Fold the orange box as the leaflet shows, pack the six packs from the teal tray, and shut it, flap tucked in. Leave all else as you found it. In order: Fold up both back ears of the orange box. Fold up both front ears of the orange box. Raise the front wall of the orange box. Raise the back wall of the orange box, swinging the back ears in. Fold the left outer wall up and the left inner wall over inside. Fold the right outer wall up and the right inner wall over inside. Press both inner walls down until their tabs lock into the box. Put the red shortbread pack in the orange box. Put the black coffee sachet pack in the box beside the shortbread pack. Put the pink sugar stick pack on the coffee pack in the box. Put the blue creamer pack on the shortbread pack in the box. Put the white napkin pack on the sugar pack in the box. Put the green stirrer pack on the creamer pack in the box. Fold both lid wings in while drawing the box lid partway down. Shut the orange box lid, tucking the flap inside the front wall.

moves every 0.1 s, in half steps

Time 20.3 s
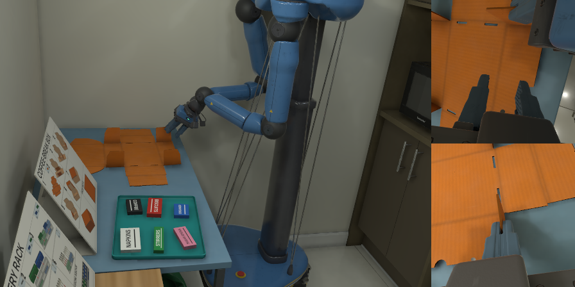C523 R461695730433573483476500597002e569645778 L470689706447583517584550521036e568651655

R480494494511500460500
R480496494509500460500
R480498494509500460500 L498500502
R480500496511500460500
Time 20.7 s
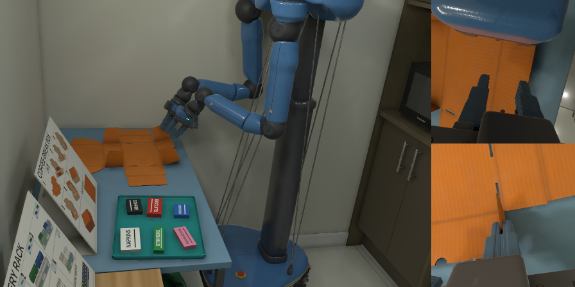C523 R457693728457589489476500597002e554650768 L469689707447583517584550521036e568651655

R480502494511500460500
R480504494511500458500 L498502500
R478506495511500458500
R476508495511500460500 L498502500500498500500
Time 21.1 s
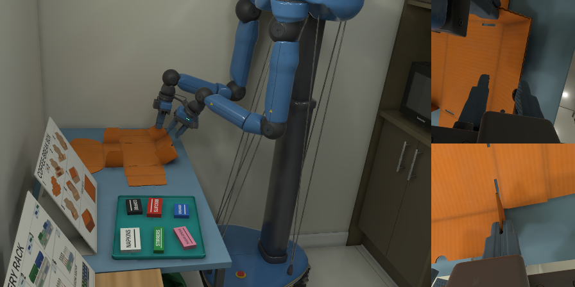C523 R452692727485599496475500597002e533651759 L469690707447583517584550521036e568651655

R476512495509500462500 L496504502500498500491
R478514497509502462500 L486518504
R480516496509502466500 L476532507500500500482
R488516498506500480500 L472538507
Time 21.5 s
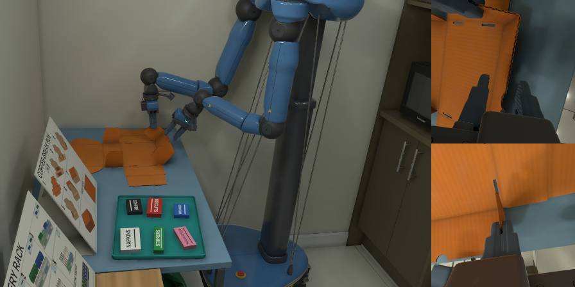C523 R447692726514599503476500597002e512647752 L467693708446583516584550521032e566651656

L474536507500500500468
L486520506
L496506502
hold
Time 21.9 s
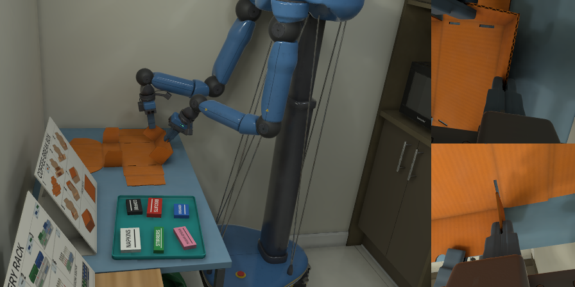C523 R447692726516599504475500597002e511646751 L464698708446582516583551521004e564651657

R502514500500500498524
hold
hold
hold
hold
